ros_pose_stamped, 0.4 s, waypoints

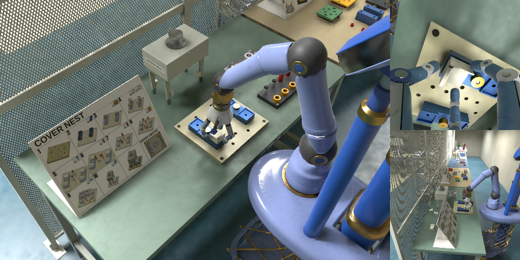R 393 75 69, 2 3 -100, 100 -4 2, 60, tips 0 -37 147, 33 19 147, -33 19 146. Base. Camera -164 778 1146, 45 -47 -76, -72 -69 0
pose: {position: {x: 0.3929, y: 0.0747, z: 0.0685}, orientation: {x: -0.722, y: -0.692, z: -0.016, w: 0.004}}
gripper: {position: 0.0597}
thumb: {thumb_x: 0.0000, thumb_y: -0.0373, thumb_z: 0.1466}
index: {index_x: 0.0331, index_y: 0.0190, index_z: 0.1469}
middle: {middle_x: -0.0331, middle_y: 0.0190, middle_z: 0.1463}
base: {forward: 0.0000, left: 0.0000, turn_left: 0.000}

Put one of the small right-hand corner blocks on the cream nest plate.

pose: {position: {x: 0.4140, y: 0.0846, z: 0.1348}, orientation: {x: -0.593, y: -0.805, z: -0.012, w: 0.000}}
gripper: {position: 0.0593}
thumb: {thumb_x: 0.0000, thumb_y: -0.0375, thumb_z: 0.1467}
index: {index_x: 0.0334, index_y: 0.0188, index_z: 0.1470}
middle: {middle_x: -0.0330, middle_y: 0.0191, middle_z: 0.1462}
